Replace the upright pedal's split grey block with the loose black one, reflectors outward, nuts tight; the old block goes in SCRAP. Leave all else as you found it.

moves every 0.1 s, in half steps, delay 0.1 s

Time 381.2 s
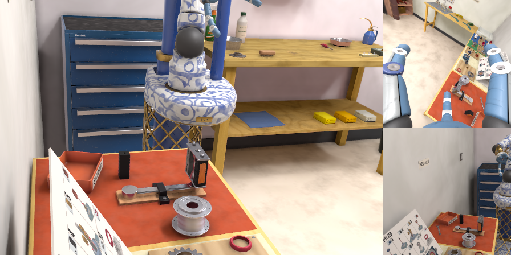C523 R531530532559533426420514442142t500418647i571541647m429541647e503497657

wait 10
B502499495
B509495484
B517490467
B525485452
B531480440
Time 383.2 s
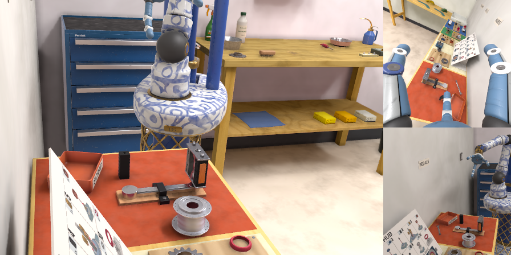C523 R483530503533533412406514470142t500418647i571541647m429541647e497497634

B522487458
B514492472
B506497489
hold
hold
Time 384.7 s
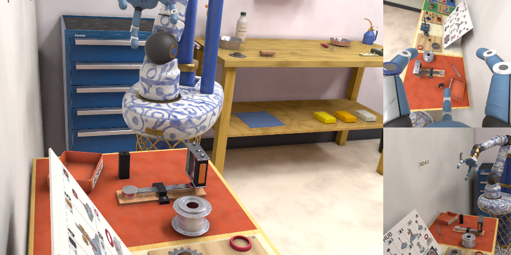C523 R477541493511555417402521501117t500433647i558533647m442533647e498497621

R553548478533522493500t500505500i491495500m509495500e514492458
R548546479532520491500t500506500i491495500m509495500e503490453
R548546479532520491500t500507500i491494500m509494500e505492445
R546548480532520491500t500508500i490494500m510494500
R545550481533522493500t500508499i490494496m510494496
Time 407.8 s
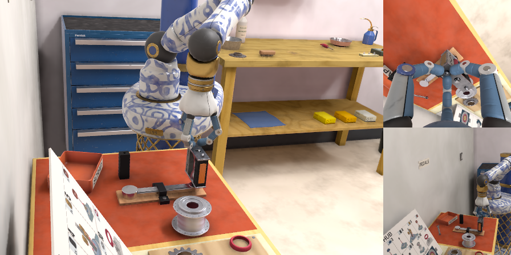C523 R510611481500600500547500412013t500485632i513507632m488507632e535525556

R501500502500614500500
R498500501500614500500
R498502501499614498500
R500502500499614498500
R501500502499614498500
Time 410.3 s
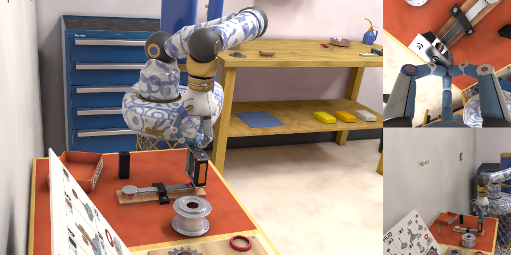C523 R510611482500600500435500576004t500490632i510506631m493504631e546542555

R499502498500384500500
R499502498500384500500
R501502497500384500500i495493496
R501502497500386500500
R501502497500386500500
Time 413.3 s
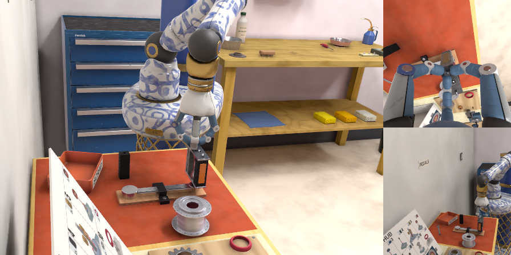C523 R510611481499600500579501439013t500485632i513507632m488507631e531522556

R500502500502614499500i501500500m499501501
R500500500502614499500t500499501i501500501m499501501
R500500500499614498500
R500500500499614498500
R500502500500614500500
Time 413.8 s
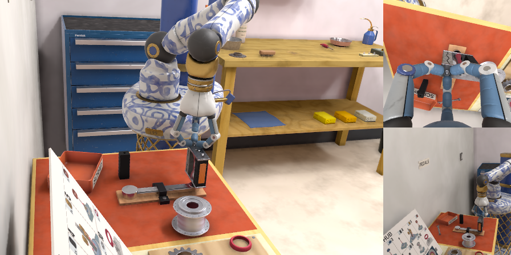C523 R510611481500600500487500401014t500485632i513507632m487507632e539530555

R500502500500614500500
R500502500500614500500i500501500
R497502499500616500500
R499502498500616500500e518536495
R500502500499616498500t500499500
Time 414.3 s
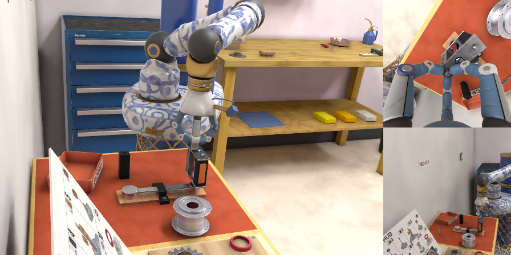C523 R510611481500600500408500461014t500485632i513507632m487508632e544538555

R500502500499616498500
R500502500500614500500
R500502500500614500500t500502501i498499501m502499501e504512500
R500502500500614500500t500504501i497498501m503498501
R498502501500610500500t500504501i496498501m503497501e500500500
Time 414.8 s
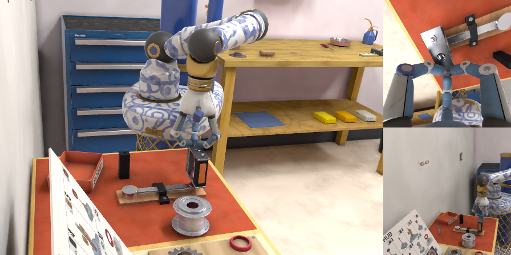C523 R510611481500600500414500552014t500484632i513508632m487508632e547545554

R500502500500594500500t500505500i496498500m504497500e497492499
R500504500500570500500t500500499i499500499m501499499
R500504500500540500500t500503497i495498496m504497496
Rt500505496i492496494m507495494
Rt500506496i491496494m508494494
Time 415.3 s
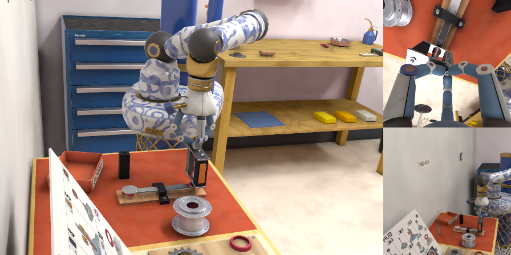C523 R510611481500600500481500598008t500488632i511505632m491506632e547545554

Rm507495495
R500500500500492500500
R500500500500456500500
R500500500500418500500
R500500500500398500500
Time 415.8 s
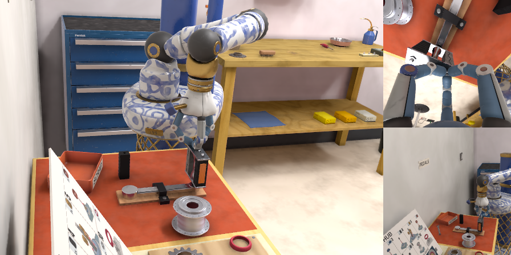C523 R510611481500600500469500595005t500489631i509506631m491505631e547544554

R500500500500392500500
R500500500500392500500
R500500500500392500500i494494495m508498495
R500500500500392500500
R500500500500392500500e485476502
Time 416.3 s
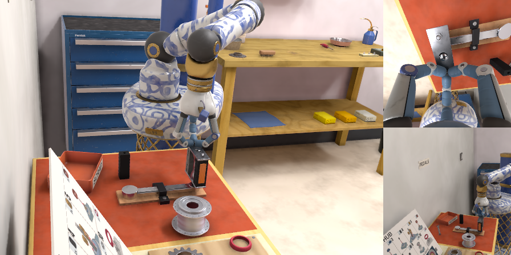C523 R510611481500600500404500529005t500489631i508506631m491504631e543536555

R500500500498392501500
R500500500498392501500
R500500500501392502500
R500500500501394502500
R500500500500394500500
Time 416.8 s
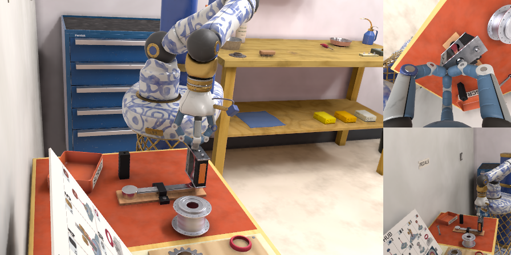C523 R510611481500600500423500436005t500489631i509505631m491505631e538528555

R500500500500392500500
R500500500501392502500
R500500500501392502500
R500500500500392500500
R500500500500394500500
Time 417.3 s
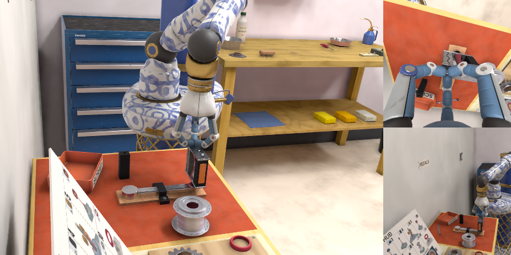C523 R510611481500600500510500400005t500489631i509505631m492505631e530521555

R500500500500394500500
R500500500500392500500
R498500501498390501500
R498500501499392503500e481488500
R500500500501392502500e497500499
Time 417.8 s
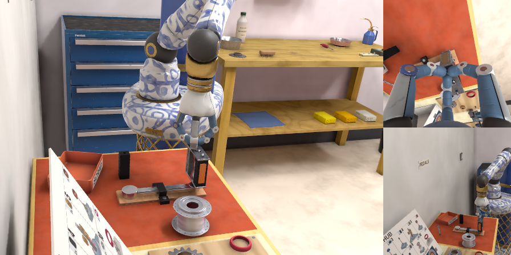C523 R510611482500600500588500453005t500489631i509505631m492505631e522515555

R500500500501392502500e499500498
R500500500500392500500e497498499
R500500500500392500500e501500502
R500500500500392500500
R500500500501396502500
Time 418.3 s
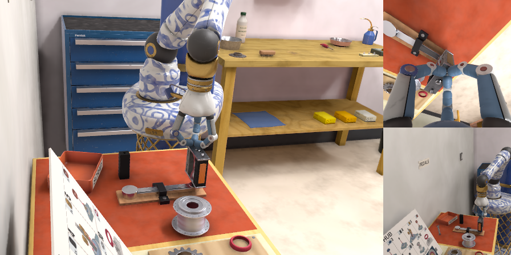C523 R510611481500600500588500547005t500489631i509505631m492506631e521514555

R497500499498412501500
R500500500498432501500
R500496500500462500500
R500492500
R500488500
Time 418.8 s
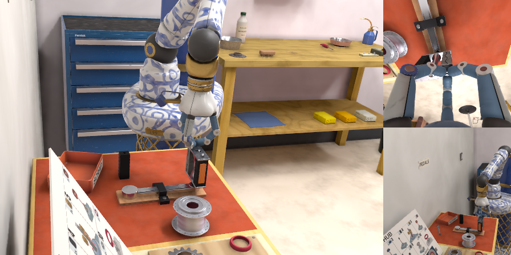C523 R510611482500600500537500593005t500489631i509505631m492506631e517512555

R498486501
R500484500
R501482502
R500486500
hold
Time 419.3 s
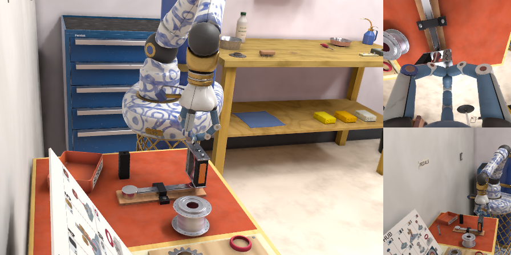C523 R510607482500600500537500593003t500490631i509503631m492505631e516511556

hold
Ri493498496m506497496
R499500503
R497500518500510500500
R495500534500520500500
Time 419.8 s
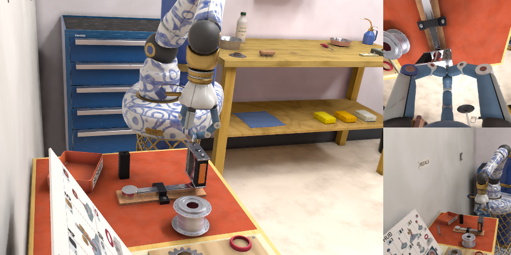C523 R510606482500600500537500593003t500490631i509504631m492505631e516510556

R492502548500528500500
R491504553500534500500
R493510552500538500500
R493514549502538499500
R495518544502536499500
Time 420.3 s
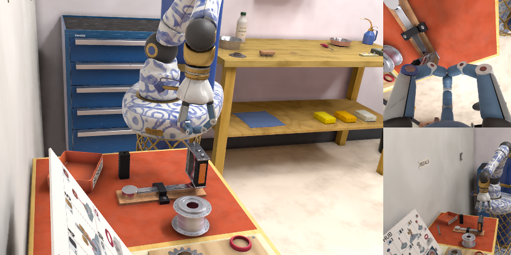C523 R508608493500600499560501580003t500490631i509504631m492505631e515505565

R494524539500538500500
R495528537501538502500
R496534531503538501500
R497540525500536500500
R497544521500536500500
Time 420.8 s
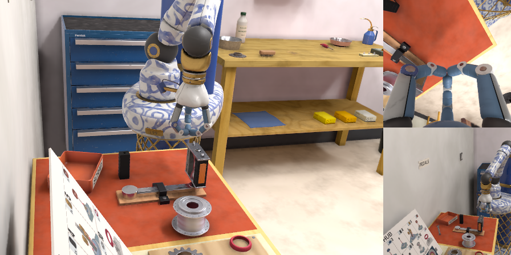C523 R507614503500600500583500555003t500490631i509504631m492505631e517505570

R498548515500536500500
R498552511500538500500
R499556510500538500500
R500558507499536498500
R499556506499534498500
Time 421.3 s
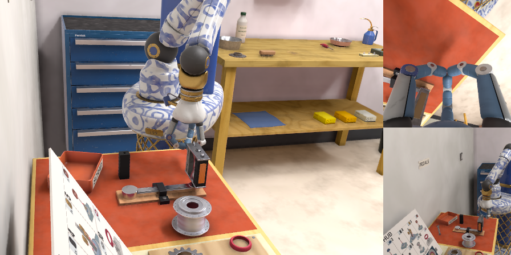C523 R506627508499600500597501524003t500490631i509504631m492505631e524510566

R499548506500530500500
R498534504500518500500
R501524502500508500500
R500518500i493499496m506496496
R500516500t500503498i494499497m505497497
